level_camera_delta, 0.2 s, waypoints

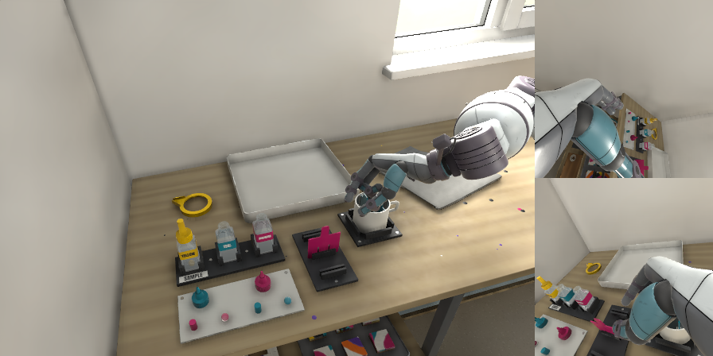R 175 522 602, -67 68 -31, -37 6 93, 17, tips 21 32 153, 23 84 155, 8 54 93. L 214 315 64, -22 18 96, 86 -43 28, 119, tips 21 13 152, 30 -130 154, 6 -130 154. Base. Camera 670, -3 59 80, 100 6 0

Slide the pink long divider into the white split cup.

R487502485501520499501t500500500i500500500m500500500 L500500500500500500500 B500500500
